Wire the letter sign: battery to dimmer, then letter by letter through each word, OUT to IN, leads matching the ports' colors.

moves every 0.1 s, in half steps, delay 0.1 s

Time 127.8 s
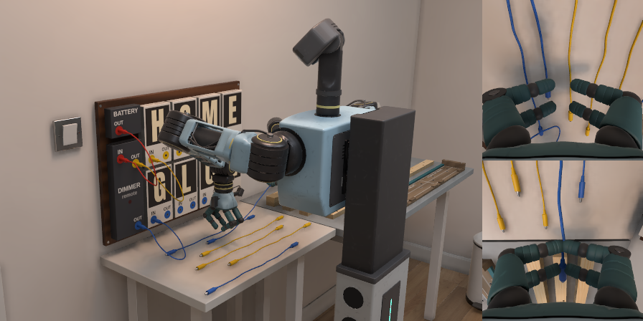C515 R529658734500600500422500563000t519496607i519506607m481510606r481490606e605590729 L483675672501600498576498436018t518517609i519483609m481483609r481517609e459581611

L479518511504496501500
hold
hold
hold
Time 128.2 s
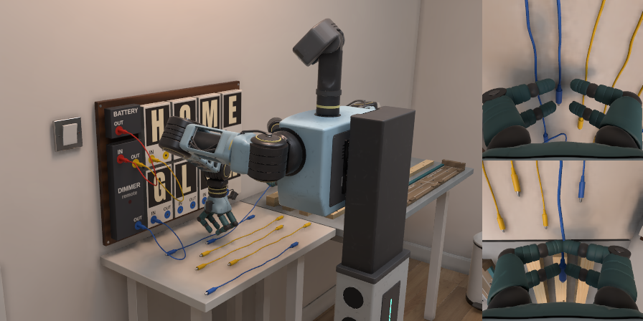C515 R529658734500600500422500563000t519496607i519506607m481510606r481490606e605590729 L481678673500600500578500437018t518517609i519483609m481483609r481517609e459583611

hold
hold
R499498496
R497498496 L497498496
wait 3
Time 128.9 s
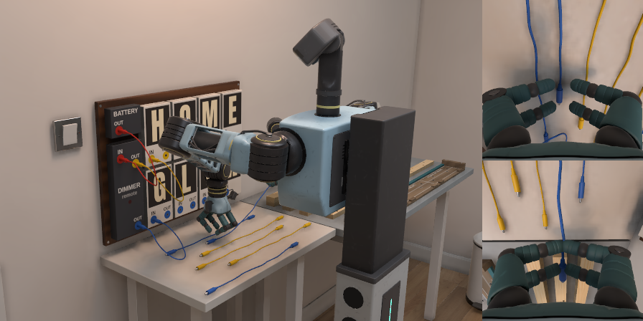C515 R529658734500600500422500563000t519496607i519506607m481510606r481490606e604590729 L480678673500600500578500437018t518517609i519483609m481483609r481517609e459583611

hold
L500508502500504500500
L499518506500508500500
L499524506500508500500e508518515
L500528502e510514513
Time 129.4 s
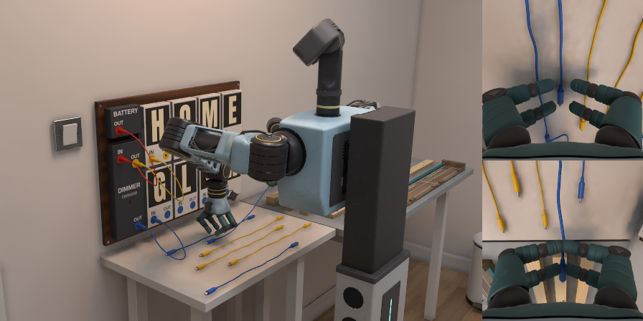C515 R529658734500600500422500563000t519496607i519506607m481510606r481490606e604590729 L480679674500600500576500435018t518517609i519483609m481483609r481517609e460585612

L500528500
L500528498
L500526498
L502524498
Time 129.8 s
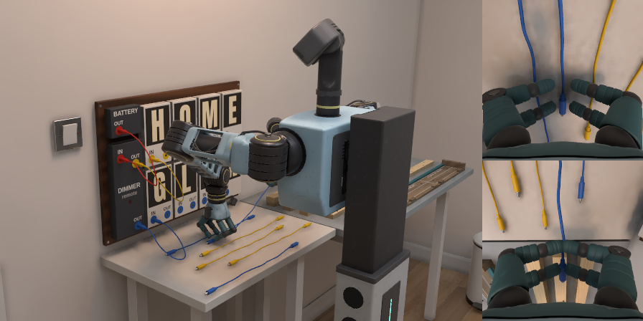C515 R529658734500600500422500563000t519496607i519506607m481510606r481490606e604590729 L480684675500600499575499434018t518517609i519483609m481483609r481517609e461588614

L502516498
Lt500495500i500504500m500505500r500495500
Lt500496501i500504501m500504501r500496501
L500510498t500496501i500504501m500504501r500496501
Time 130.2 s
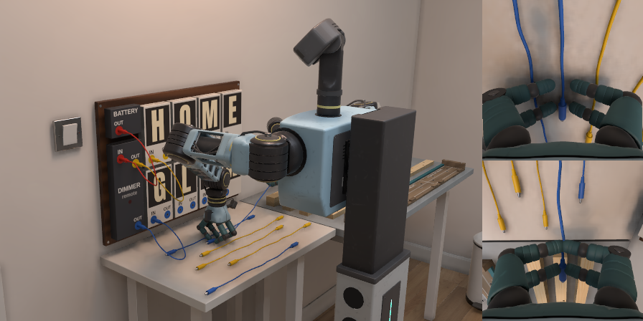C515 R529658734500600500422500563000t519496607i519506607m481510606r481490606e604590729 L480686675500600500575500434014t518514608i519485608m481485608r481515608e461588614

R500498498 Lt500496501i500504501m500504501r500496501
Lt500496501i500504501m500499501r500501501
Lt500496501i500504501
Lt500496501i500504501
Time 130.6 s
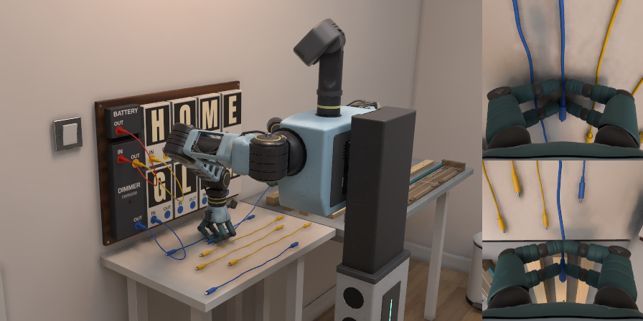C515 R529658734500600500422500563000t519496607i519506607m481510606r481490606e604590729 L480686675500600500575500434003t518509608i519490608m481488608r481512608e461589614

Lt500496501i500504501
Li500504501
Lt501496501
Lt501499500i500504498m500504499r500496499
